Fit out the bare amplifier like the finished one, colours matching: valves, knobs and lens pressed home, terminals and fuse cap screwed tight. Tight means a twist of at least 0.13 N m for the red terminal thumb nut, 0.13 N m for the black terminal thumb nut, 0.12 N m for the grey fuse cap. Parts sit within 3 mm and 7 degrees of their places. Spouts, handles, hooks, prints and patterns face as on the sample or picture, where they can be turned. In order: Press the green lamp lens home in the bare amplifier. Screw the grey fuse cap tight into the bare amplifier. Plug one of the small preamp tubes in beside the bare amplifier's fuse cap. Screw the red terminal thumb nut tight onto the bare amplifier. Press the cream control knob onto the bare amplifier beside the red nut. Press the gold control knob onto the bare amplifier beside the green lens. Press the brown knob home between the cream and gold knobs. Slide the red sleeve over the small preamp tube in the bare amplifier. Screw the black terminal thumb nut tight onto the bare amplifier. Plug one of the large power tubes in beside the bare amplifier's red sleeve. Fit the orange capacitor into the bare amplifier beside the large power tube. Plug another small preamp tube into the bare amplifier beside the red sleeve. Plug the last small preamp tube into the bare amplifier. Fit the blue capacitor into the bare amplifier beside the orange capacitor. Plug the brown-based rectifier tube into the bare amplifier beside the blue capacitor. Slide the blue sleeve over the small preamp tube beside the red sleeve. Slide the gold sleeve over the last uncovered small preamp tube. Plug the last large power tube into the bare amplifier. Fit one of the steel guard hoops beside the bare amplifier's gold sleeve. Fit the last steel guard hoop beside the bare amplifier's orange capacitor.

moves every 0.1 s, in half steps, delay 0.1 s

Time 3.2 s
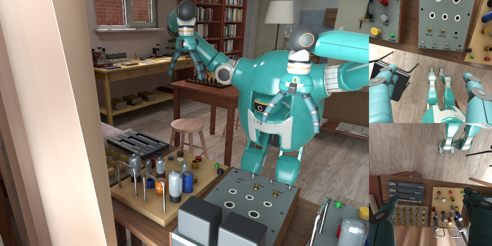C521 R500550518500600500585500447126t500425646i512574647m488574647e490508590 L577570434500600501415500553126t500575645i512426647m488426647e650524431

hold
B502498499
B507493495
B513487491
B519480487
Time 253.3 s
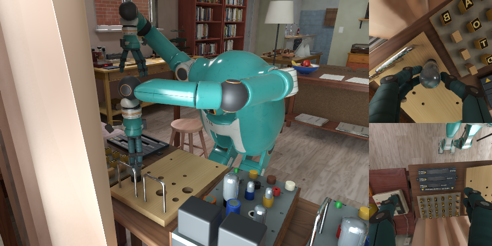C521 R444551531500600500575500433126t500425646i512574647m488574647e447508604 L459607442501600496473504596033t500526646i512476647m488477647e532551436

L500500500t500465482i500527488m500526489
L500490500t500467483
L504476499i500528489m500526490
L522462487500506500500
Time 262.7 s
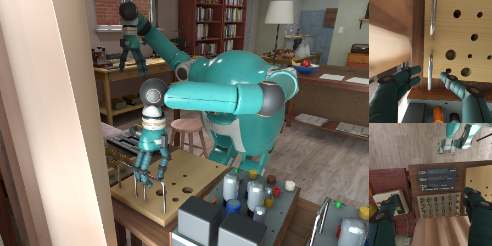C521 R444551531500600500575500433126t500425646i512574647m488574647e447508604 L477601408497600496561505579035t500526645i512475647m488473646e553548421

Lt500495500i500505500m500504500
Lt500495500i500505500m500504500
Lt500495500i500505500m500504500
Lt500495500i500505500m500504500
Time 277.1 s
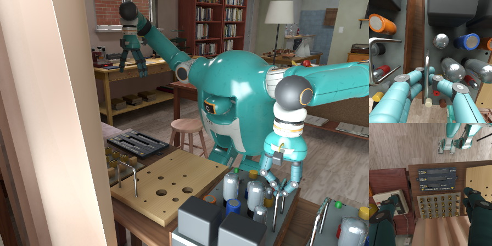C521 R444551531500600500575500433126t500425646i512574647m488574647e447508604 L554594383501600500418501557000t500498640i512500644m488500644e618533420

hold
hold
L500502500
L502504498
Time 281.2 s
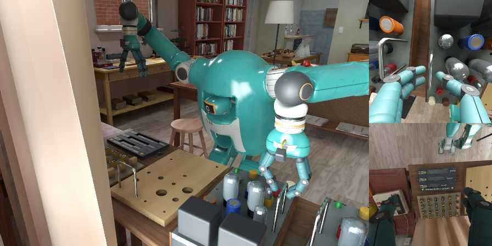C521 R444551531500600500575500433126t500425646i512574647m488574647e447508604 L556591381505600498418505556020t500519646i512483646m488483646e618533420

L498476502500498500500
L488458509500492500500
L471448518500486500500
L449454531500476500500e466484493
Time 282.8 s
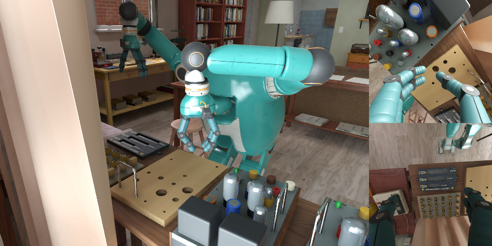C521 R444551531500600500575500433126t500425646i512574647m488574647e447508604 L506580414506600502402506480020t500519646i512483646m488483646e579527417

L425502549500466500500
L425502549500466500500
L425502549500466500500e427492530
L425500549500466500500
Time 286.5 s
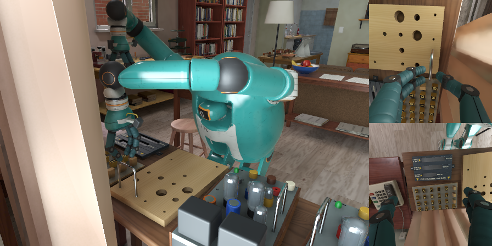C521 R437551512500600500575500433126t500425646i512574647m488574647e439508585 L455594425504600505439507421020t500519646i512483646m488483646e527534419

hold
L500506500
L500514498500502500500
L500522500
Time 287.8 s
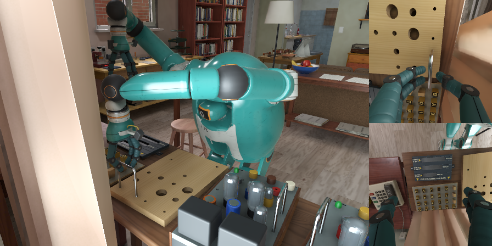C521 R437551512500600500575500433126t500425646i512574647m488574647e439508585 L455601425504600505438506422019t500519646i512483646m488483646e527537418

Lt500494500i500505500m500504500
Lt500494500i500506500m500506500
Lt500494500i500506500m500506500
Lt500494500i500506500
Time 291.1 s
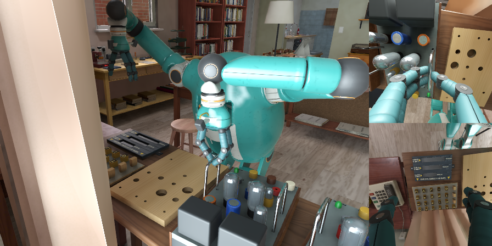C521 R437551512500600500575500433126t500425646i512574647m488574647e439507585 L518586408506600497418506557001t500508644i512490647m488490646e589530397

L496506499495498495500
L498508498t500471481i500527484
L500510500
L500512500
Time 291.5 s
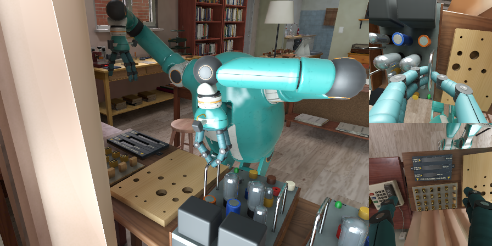C521 R437551512500600500575500433126t500425646i512574647m488574647e439507585 L517588408509599494418510556001t500508645i512491646m488490646e586530397

L500512500
L500512500
L500512500
L500510500
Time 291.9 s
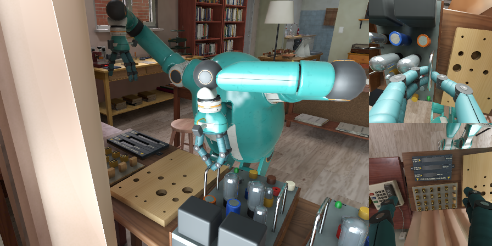C521 R437551512500600500575500433126t500425646i512574647m488574647e439507585 L517591408509599495418510556001t500508645i512491646m488490646e586531397

L500510500
L500510500
L500512500e498500500
L500500500
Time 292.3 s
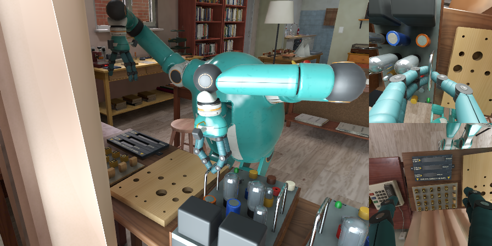C521 R437551512500600500575500433126t500425646i512574647m488574647e439507585 L517592408509599494418510556001t500508644i512491646m488490646e586532397

hold
hold
hold
hold
hold
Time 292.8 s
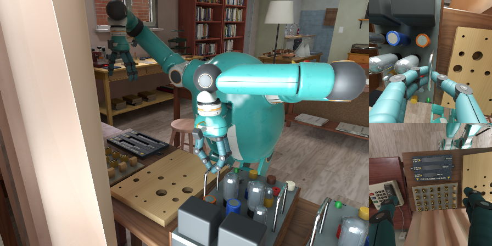C521 R437551512500600500575500433126t500425646i512574647m488574647e439508585 L517592408509599495418510556001t500508645i512490646m488490646e586531397

Lt500476486i500522488m500522489
Lt500490496i500509497m500509497
Lt500501500i500499500m500499500
Lt500502500i500498500m500498500
Lt500503500i500497500m500497500
Lt500503500i500497500m500496500
Lt500512500i500489500m500489500
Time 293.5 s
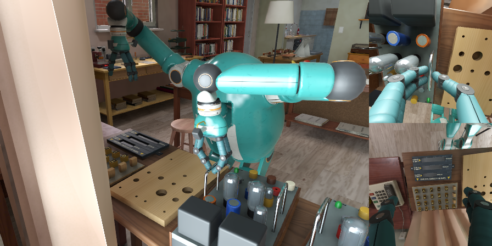C521 R437551512500600500575500433126t500425646i512574647m488574647e439508585 L517592408509599495418510556008t500512645i512487647m488487647e586531397

Lt500515500i500487500m500487500
hold
hold
hold
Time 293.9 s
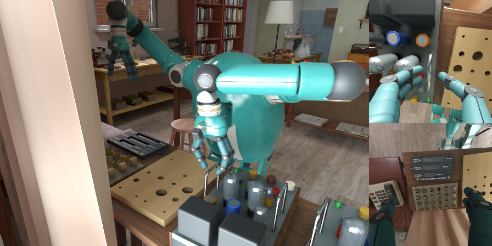C521 R437551512500600500575500433126t500425646i512574647m488574647e439508585 L517592408509599495418510556033t500526645i512476647m488475647e586531397

hold
L500494502
L503460505502500502500
L509418512505500505500
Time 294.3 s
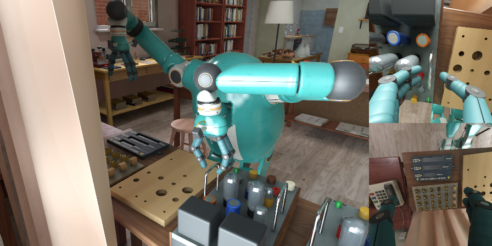C521 R437551512500600500575500433126t500425646i512574647m488574647e439508585 L518591408509599495418510556036t500527645i512474647m488474647e586531397

L520402524506502511500
L526412533509502512500
L520446524508500509500
hold
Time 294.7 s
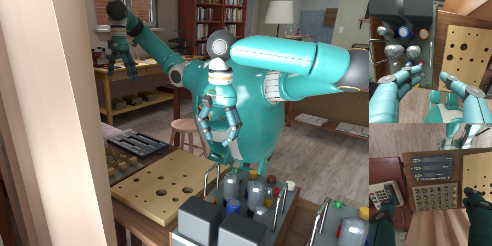C521 R437551512500600500575500433126t500425646i512574647m488574647e439508585 L522571414501600500418500557036t500527645i512474647m488474647e594525400

hold
hold
hold
hold
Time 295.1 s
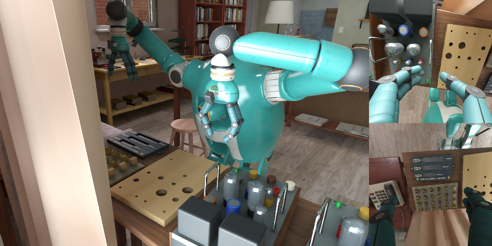C521 R437551512500600500575500433126t500425646i512574647m488574647e439508585 L522571414501600501418500557036t500527645i512474647m488474647e594525400

hold
hold
hold
hold
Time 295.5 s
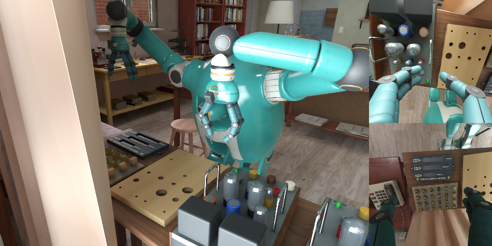C521 R437551512500600500575500433126t500425646i512574647m488574647e439508585 L522571414501600501418500557036t500527645i512474647m488474647e594525400

hold
hold
hold
hold
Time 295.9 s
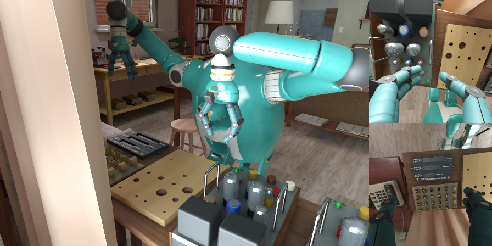C521 R437551512500600500575500433126t500425646i512574647m488574647e439508585 L522571414501600501418500557036t500527645i512474647m488474647e594525400

done
